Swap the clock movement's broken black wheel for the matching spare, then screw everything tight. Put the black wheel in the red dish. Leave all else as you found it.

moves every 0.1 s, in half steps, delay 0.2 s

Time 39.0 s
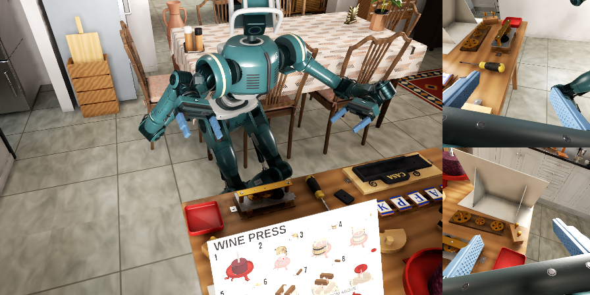C538 R487631431536541416427456448110e429670499 L614665492422546457463522590110e646672582

hold
R500496500 L500496500
R500488500e500488500 L500488500e500488500
R500476500e500476500 L500476500e500474500
R500464500e500464500 L500464500e500464500
R500454500e500454497 L500454500e501458498
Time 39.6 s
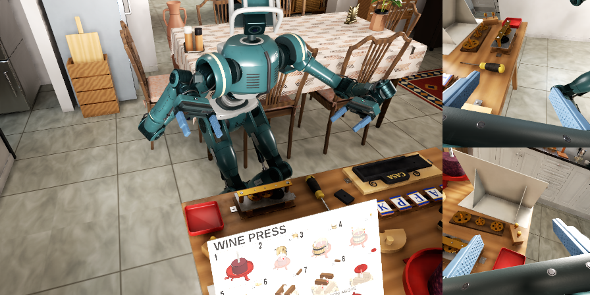C538 R486629430536541416427456448110e429669498 L614663492422546457463522590110e647671582

R500448500e498448496 L500446500e502454497
R500452500e500452497 L500450500e501454498
R500458500e500458500 L500458500e500458500
R500458500e500458500 L500460500e500460500
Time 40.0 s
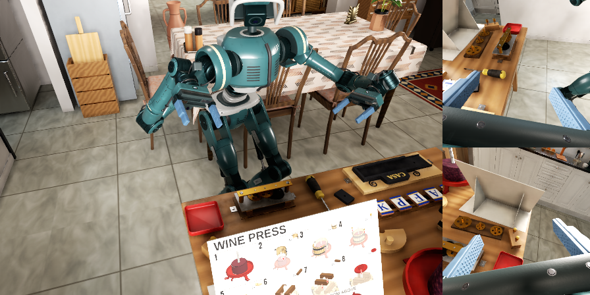C538 R487619431536541416427456448110e429660498 L614653492422546457463522590110e647662582

R500460500e500462500 L500462500e499462502
R500460500e500460500 L500460500e500460500
R500462500e502462501 L500462500e500460500
R500460500e500460500 L500460500e500458500
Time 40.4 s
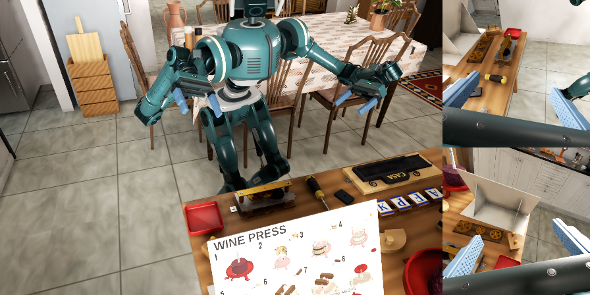C538 R486610430536541416427456448110e429651498 L614644492422546457463522590110e647653581

R500460500e500460500 L500460500e500460500
R500462500e499462502 L500462500e500460500
R500460500e500460500 L500460500e500460500
R500460500e500462500 L500462500e499460502
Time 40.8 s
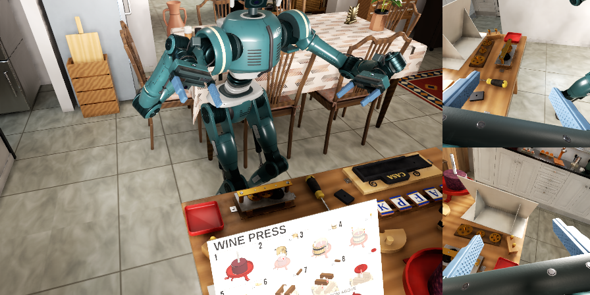C538 R487601430536541416427456448110e429640498 L614635492422546457463522590110e647643582

R500458500e500458500 L500458500e500458500
R500460500e500460500 L500460500e500458500
R500462500e502462501 L500462500e500460500
R500468500e504468505 L500468500e498464503
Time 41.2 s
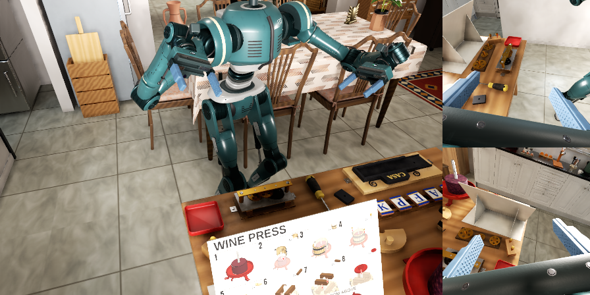C538 R486593430536541416427456448110e429634498 L614627492422546457463522590110e647636582

R500480500e502480507 L500480500e498474503
hold
hold
hold
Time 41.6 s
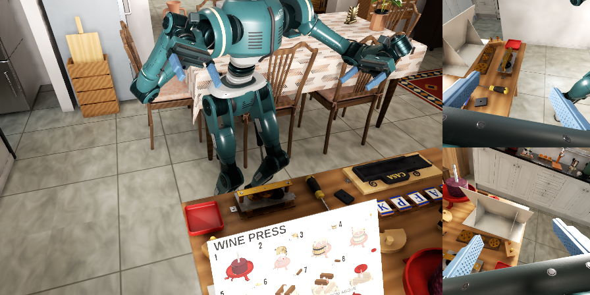C538 R486587431536541416427456448110e429627499 L613622492422546457464522590110e646629582

hold
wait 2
B501497497
B502492493
B503486489
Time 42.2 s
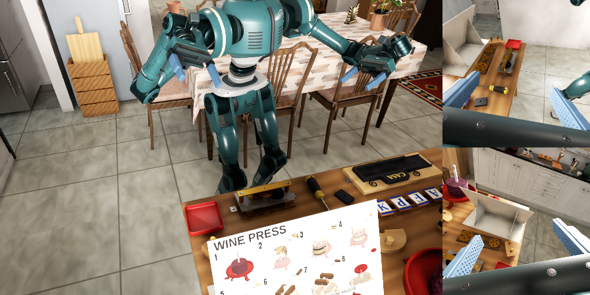C538 R486588430536541416427456448110e429627499 L614622492422546457463522590110e646629582

B505480485
B506476481
B507472478
B507469476
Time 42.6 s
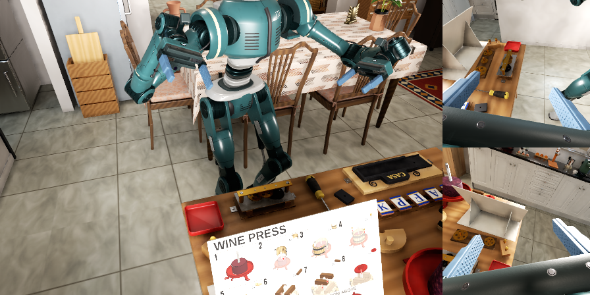C538 R478587428533541415425456450110e423627498 L607622485421546460466522591110e643629575

B508466474
B508464471
B508463470
B508462469
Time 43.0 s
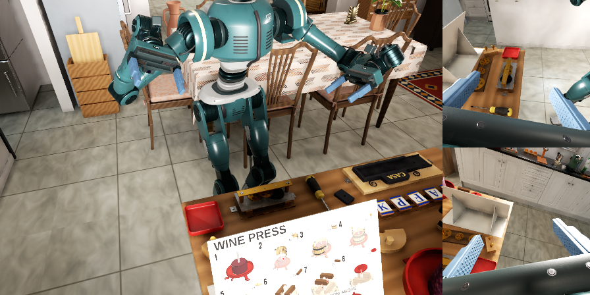C538 R459587422527541413422456455110e409627496 L591622470418546465473522594110e633629557

B509462470
B509463471
B508465472
B507468474
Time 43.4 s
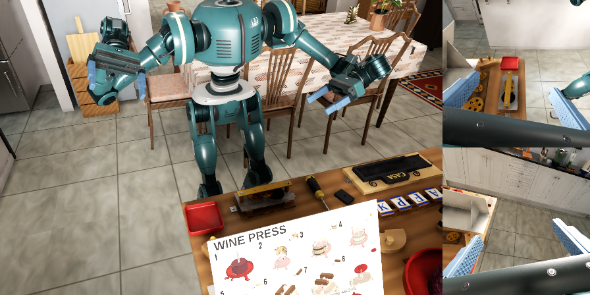C538 R433587417519541411418456462110e390627495 L570622453416546473481522596110e619629536

B507470477
B506475480
B505479484
B504484487
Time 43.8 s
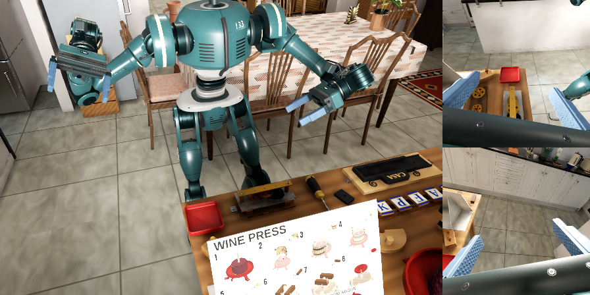C538 R409588414512541409415456469110e371627495 L547622439414547480489522597110e602629516

B503489491
B501495495
hold
hold
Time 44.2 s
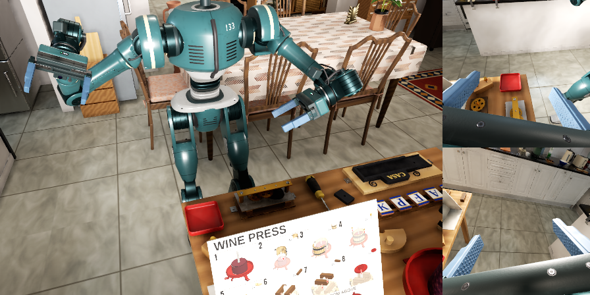C538 R399588414509541409414456472110e365627496 L539622434413547483492522597110e597629510

hold
hold
hold
hold
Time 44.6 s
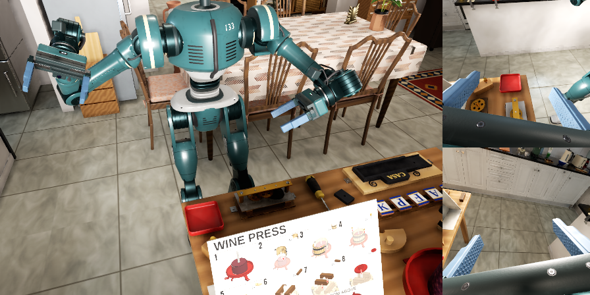C538 R399587414509541409414456472110e365627496 L538622434413546483493522597110e597629510

L518508503499490504460
L535518506497480508460
L549526511495472511460
L551530512495468514460
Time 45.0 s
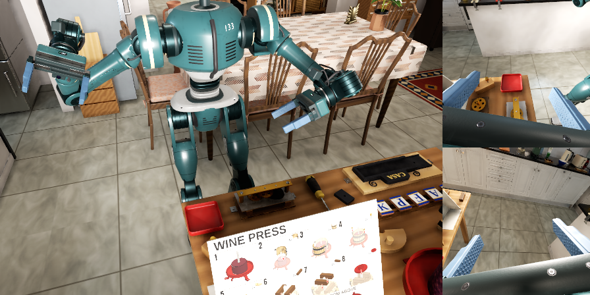C538 R398588414509541409414456472110e365627496 L541623434413545479488522597106e598629511

L545534513495464514464
L539536514495464511500
L534540518495464511500
L529542519495466511500
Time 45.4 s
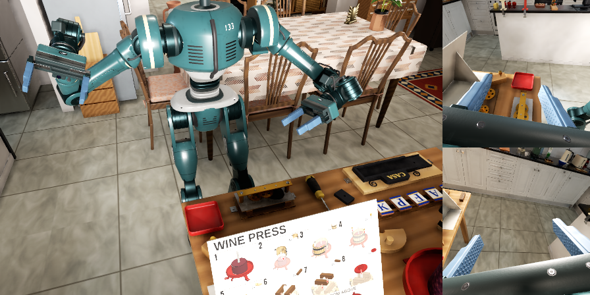C538 R399588414509541409414456472110e365627496 L550630437417536456463524590070e602635528

L522546521494466508500
L517546520495464506500
L512550524494464508500
L508554526494464508500
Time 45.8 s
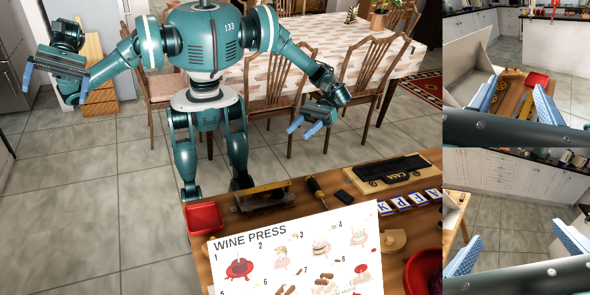C538 R399587414509541409414456472110e365627496 L556639441429529436440525576056e603639547

L503558527495464506500
L500558527495464506500
L499560529495464506500e458522564
L498564530494464508500
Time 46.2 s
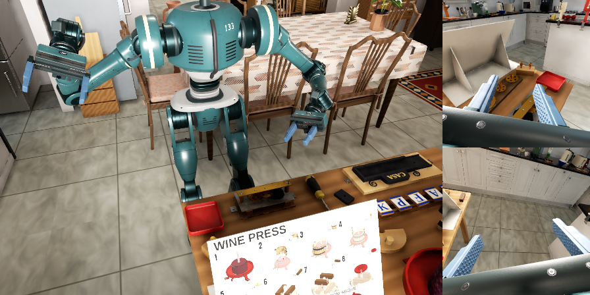C538 R399587414509541409414456472110e365627496 L557652447450522416419524554056e598642567

L500566530492464507500
L502568531495464506500
L508572530497464508500
L514574528496464509500
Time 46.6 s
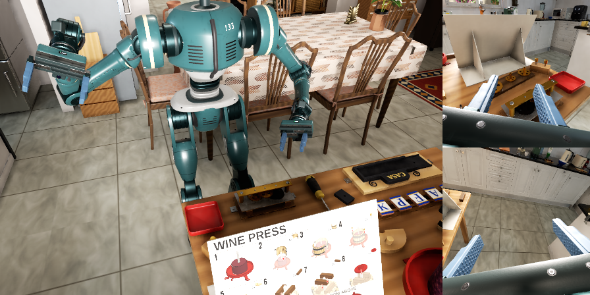C538 R399587414509541409414456472110e365627496 L557664453470516406408522533056e588647577

L525578526495464511500
L537576524493466512500
L547578524493466512500
L556576521492468514500
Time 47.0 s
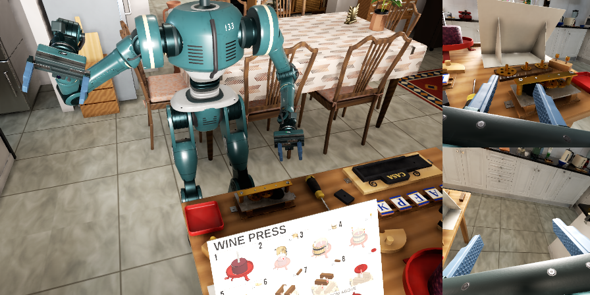C538 R399587414509541409414456472110e365627496 L561679459494511401402515508056e575652584

L563568516492470514500
L565558513493474512500
L554544507496480512500
L541530505498486509500
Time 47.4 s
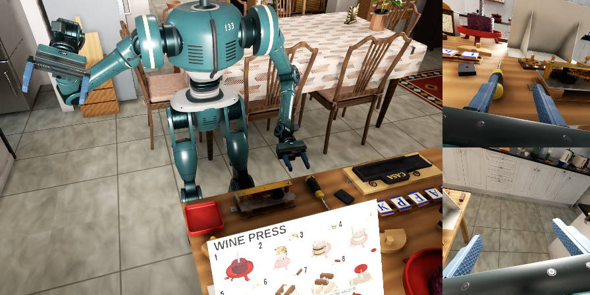C538 R399587414509541409414456472110e365627496 L573694463515506401401506485056e576653581

L523514502
L509506502499498502500
hold
hold
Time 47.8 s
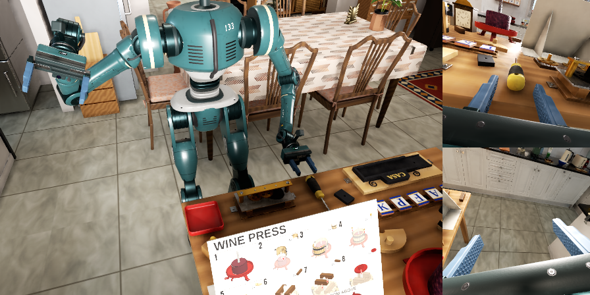C538 R399587414509541409414456472110e365627496 L580699464523505403403500477056e576655579

hold
Le515494493
Le537486483
Le551480475
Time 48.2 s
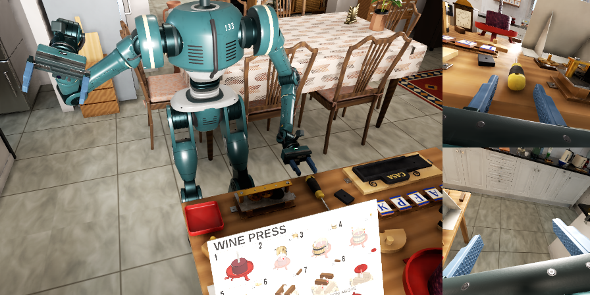C538 R399587414509541409414456472110e365627496 L580699464523505403403500477056e576655579

Le552478469
L500500500e548478466
Le544478463
L500502500e540478462
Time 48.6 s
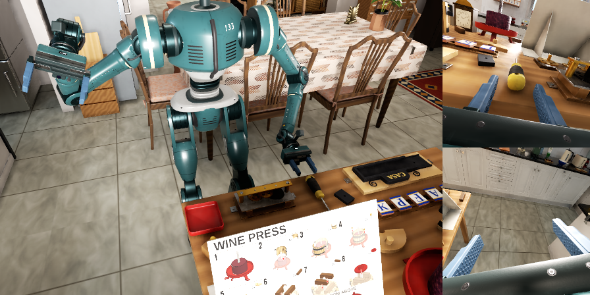C538 R399587414509541409414456472110e365627496 L580699464523505403403500477056e585651574

Le538480461
Le535480459
Le532480459
Le528480459
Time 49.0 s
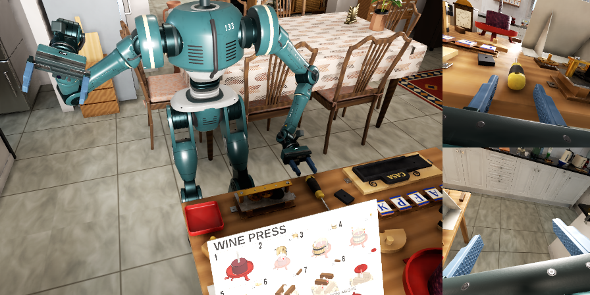C538 R399588414509541409414456472110e365627496 L580699464523505403403500477056e593646566

Le524480458
Le522480457
L498500499503500500500e519482457
Le517484460
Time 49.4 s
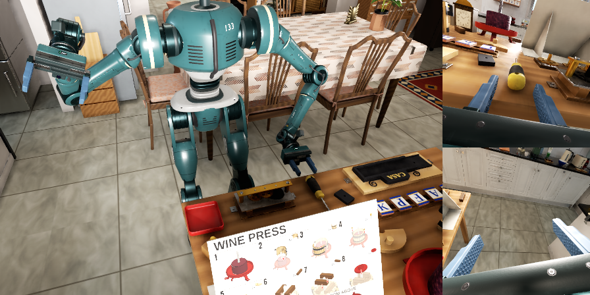C538 R399587414509541409414456472110e365627496 L580699464523504403403500477056e599642557

L500500500
hold
hold
hold
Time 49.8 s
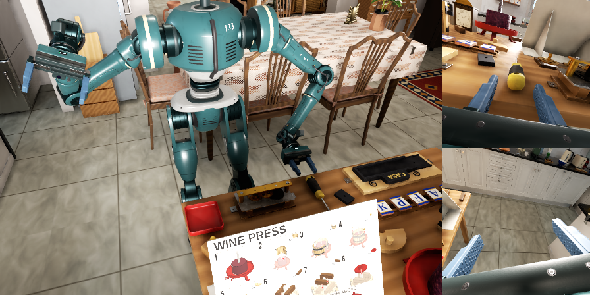C538 R399588414509541409414456472110e365627496 L580699464523505403403500477056e603639550

L501510481498500499490
L504518464497500500500
L506516455e486514468
L508510456
L509504454
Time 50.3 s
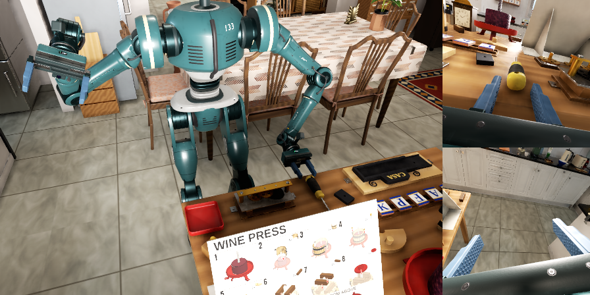C538 R399587414509541409414456472110e365627496 L580701460523504403403500477046e601641548

L511502458
L507502463
L507502470
L505500484
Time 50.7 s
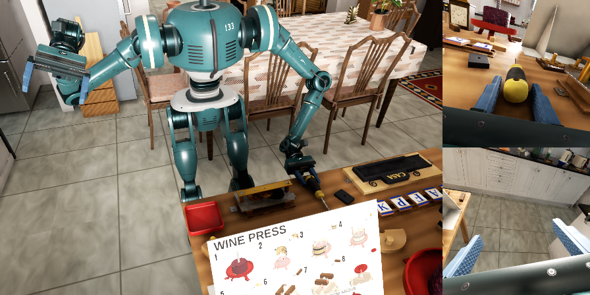C538 R399587414509541409414456472110e365627496 L582703451523504403403500477046e599643542

L502500494500500500460
L500500500500500500460
L500500500500500500460
L500500500500502500464
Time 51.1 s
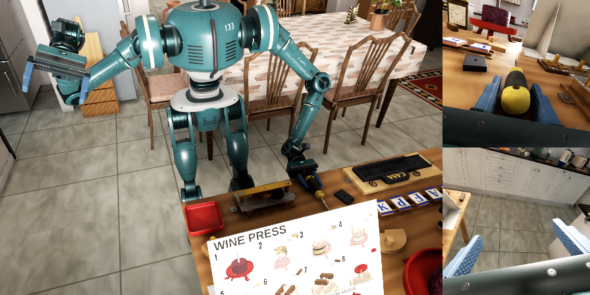C538 R399587414509541409414456472110e365627496 L583703447523504403403500477045e598643540

hold
hold
hold
hold
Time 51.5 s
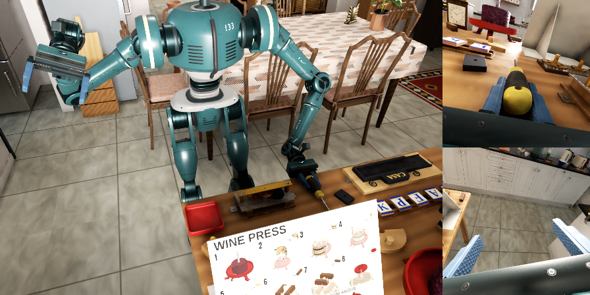C538 R399587414509541409414456472110e365627496 L583703447523504403403500477033e598643540

L499466502
L493434502503500500500
L479412495510500503500
L459410488520502507500
L443412480526504509500e532452496
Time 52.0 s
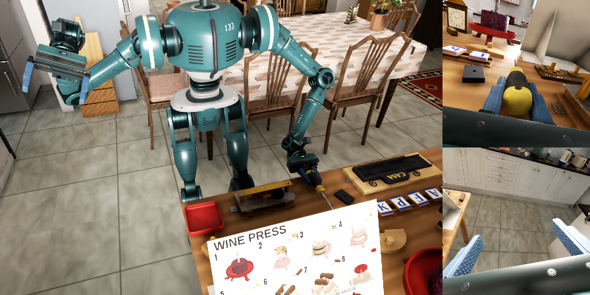C538 R399587414509541409414456472110e365627496 L582694447523507403403500477033e602640542

L435416477529506511500e524458481
L431418476531506512500
L429418478531506512500
L428422480533506512500
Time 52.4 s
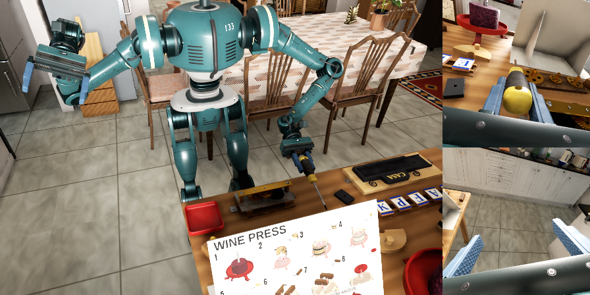C538 R399588414508541409414456472110e365627496 L570676443519527406402497479033e608630542

L428426477535506510500
L426434476535506510500
L428442477536506509500
L439456482538506506500
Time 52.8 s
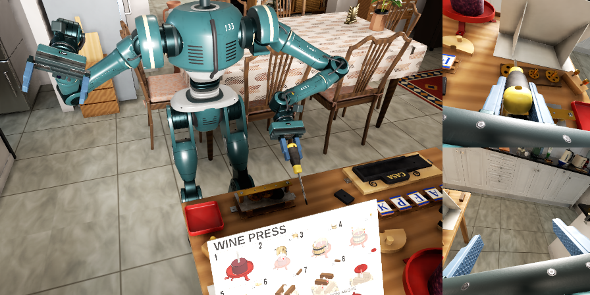C538 R399587414508541409414456472110e365627496 L555659438513550414402494482033e609625531

L449468485538506503500
L452474487538508503500
L452478487539508501500
L452478487539506501500
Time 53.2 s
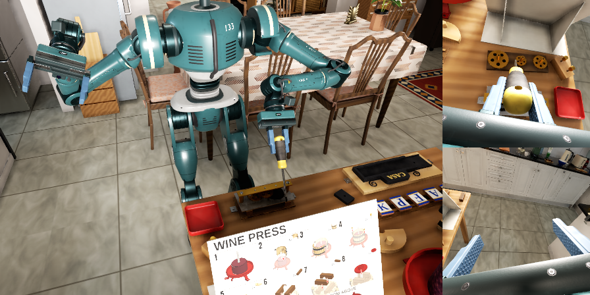C538 R399587414508541409414456472110e365627496 L543650434507571430401495484033e604620513

L451478486539506501500
L452480487536506502500
L452480487536506502500
L452480487536506502500
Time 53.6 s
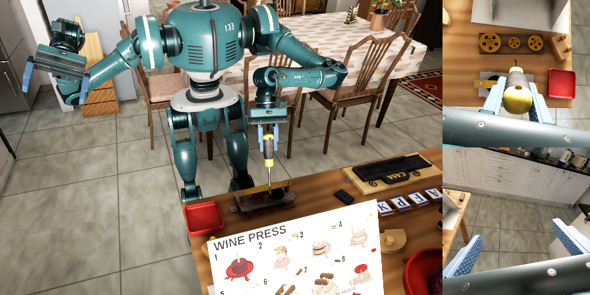C538 R399587414508541409414456472110e365627496 L533646431504588453401498488033e594615497

L451478486539508501500
L452480487537508500500
L455482490534506500500e436458455
L464492491529504501500e449458468
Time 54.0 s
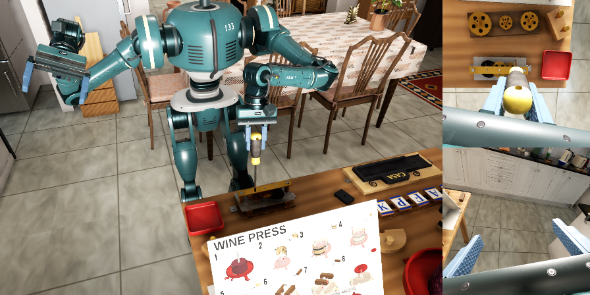C538 R399587414508541409414456472110e365627496 L521641428501598483400500493033e577608482

L472500491522504501500e462460477
L484518495512502501500e481478489
L494530498e495496496
L500522500
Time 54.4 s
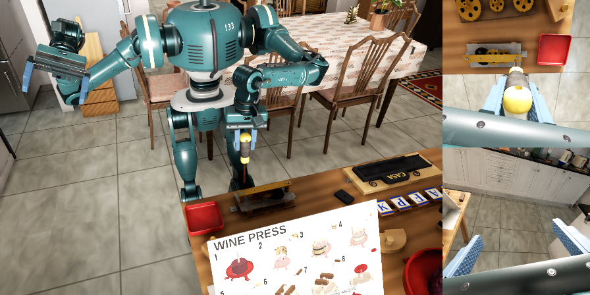C538 R399588414508541409414456472110e365627496 L515641427500600499400500496033e570601477

hold
L500500500
hold
L500502500
L497508500
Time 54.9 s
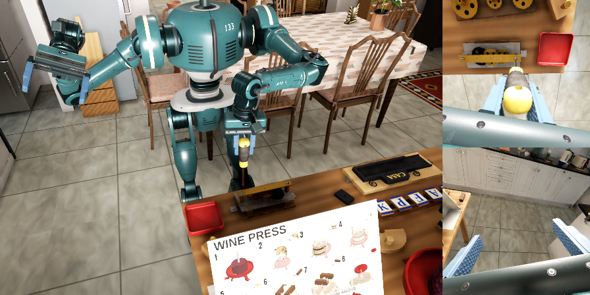C538 R399587414509541409414456472110e365627496 L515644427500600499400500496033e569601477

L499514502500500503500
L499514502
L497512500
L497514500
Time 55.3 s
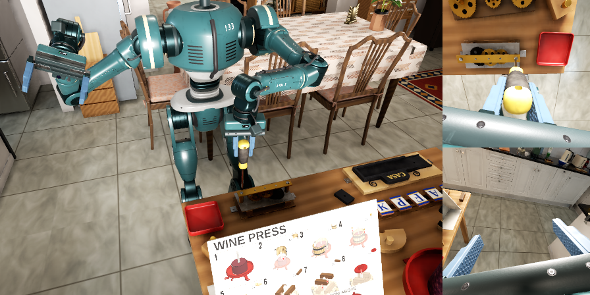C538 R399588414509541409414456472110e365627496 L515646427499600499400499496033e569602477

L499516502
L500514500
L500512500502492501500
L500512500502456501500
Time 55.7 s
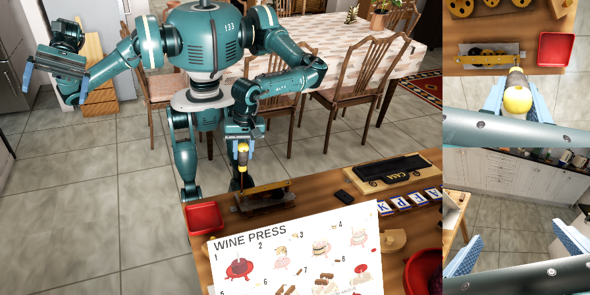C538 R399587414509541409414456472110e365627496 L514649427499600499400499496033e570603478

L500512500502414501500
L500512500502394501500
L502512501500386503500
L500512500502388501500
